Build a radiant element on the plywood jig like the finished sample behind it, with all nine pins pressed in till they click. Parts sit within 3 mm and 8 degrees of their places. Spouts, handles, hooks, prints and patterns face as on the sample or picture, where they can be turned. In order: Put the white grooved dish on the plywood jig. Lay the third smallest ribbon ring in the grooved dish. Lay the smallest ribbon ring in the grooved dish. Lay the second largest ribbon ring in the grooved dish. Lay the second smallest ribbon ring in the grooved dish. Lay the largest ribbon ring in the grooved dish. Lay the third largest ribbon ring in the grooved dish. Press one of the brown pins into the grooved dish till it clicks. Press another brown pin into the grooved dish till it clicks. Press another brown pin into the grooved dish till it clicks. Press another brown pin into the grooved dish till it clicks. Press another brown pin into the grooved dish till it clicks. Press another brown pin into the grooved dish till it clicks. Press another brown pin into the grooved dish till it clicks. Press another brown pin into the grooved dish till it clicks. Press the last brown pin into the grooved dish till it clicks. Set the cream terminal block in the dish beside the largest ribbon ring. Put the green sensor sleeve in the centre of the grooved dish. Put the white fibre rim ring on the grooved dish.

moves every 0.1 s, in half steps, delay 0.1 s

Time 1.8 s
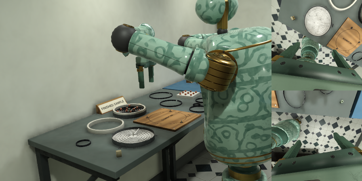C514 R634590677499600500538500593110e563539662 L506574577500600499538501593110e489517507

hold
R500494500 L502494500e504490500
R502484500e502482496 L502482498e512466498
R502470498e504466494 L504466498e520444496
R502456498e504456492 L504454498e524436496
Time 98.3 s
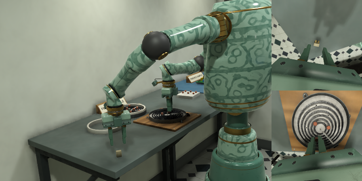C514 R534622635500600500537500593011e587572686 L473625539500600500597500524040e514524500

hold
hold
R502510500
R502520502
R502522502
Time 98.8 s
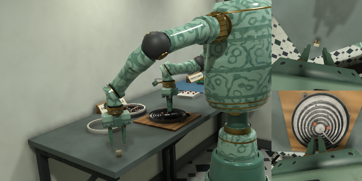C514 R535623635500600500537500593011e587572686 L473625539500600500597500524040e514524500

R502518502
R502516500
R502516500
R502522500
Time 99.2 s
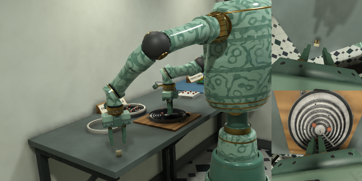C514 R535627636500600500537500593011e588573685 L473625539500600500597500524040e514524500

R502526500
R502524500
hold
R504510500
R504502500
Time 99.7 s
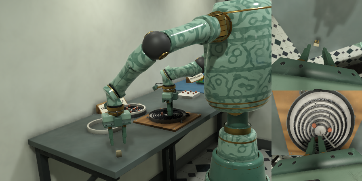C514 R535628636499600500537500593011e589574684 L473625539500600500597500524040e514524501

R504500500
hold
R502500500
hold
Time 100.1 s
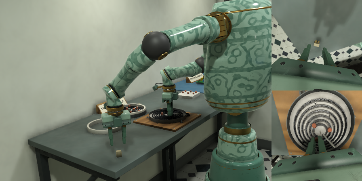C514 R535628636499600500537500593011e589574685 L473625539500600500597500524040e514524500

R502500500500500498510
R502500500500500498507
hold
hold
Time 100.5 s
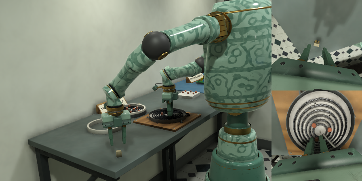C514 R535629636500600500537500593018e589574685 L473625539500600500597500524040e514524500

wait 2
R500476500
R502452506
R514444534
R528450564500502500506
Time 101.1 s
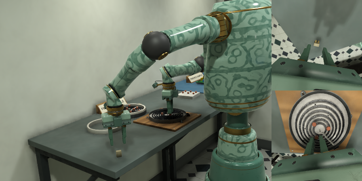C514 R535624636500600500537500593018e588572686 L473625539500600500597500524040e514524500

R538466586e546486574
R542482596500500500500e560492572
R544492598e568490570
R546498600e572486566
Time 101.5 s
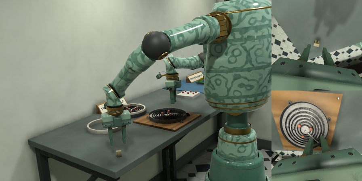C514 R542616652499600500538500593024e596569701 L473625539500600500597500524040e514524500

R546500600e576482558
R544500598e576480552
R544500598e576476546
R546500600e576474542
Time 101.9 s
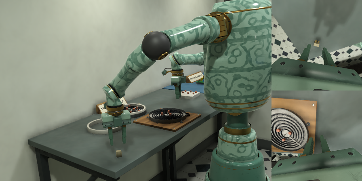C514 R552615674499600500538500593024e613565714 L473625539500600500597500524040e514524500

R544498600
R544500600
R544500598
R544500598
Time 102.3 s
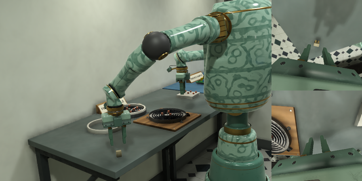C514 R561616695500600500537500593024e629559722 L473625539500600500597500524040e514524500

R544498598
R544498598
R544500598
R544502598
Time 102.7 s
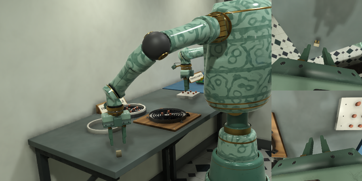C514 R571615716500600500537500593024e642550726 L473625539500600500597500524040e514524500

R544504598
R544508594
R540514584
R532522568
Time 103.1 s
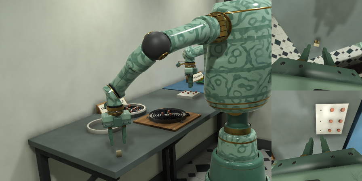C514 R580617737500600500538500593024e650544728 L473625539500600500597500524040e514524500

R520532546
R512536524
R506522510
R502506502
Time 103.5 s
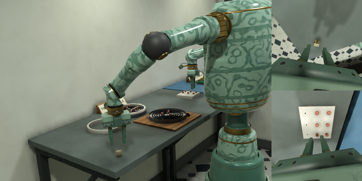C514 R585623748500600499538501593024e650545727 L473625539500600500597500524040e514524500

hold
hold
R500500500
hold
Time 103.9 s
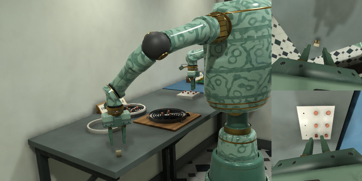C514 R585624748500600500538500593024e650545727 L473625539500600500597500524040e514524500

R500508498
R500524496
R502536496
R502534498
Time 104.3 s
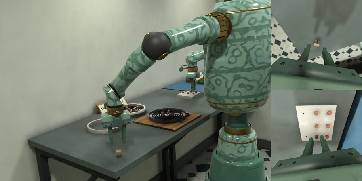C514 R585628748500600500538500593024e650547727 L473625539500600500597500524040e514524500

R502522498
hold
hold
hold
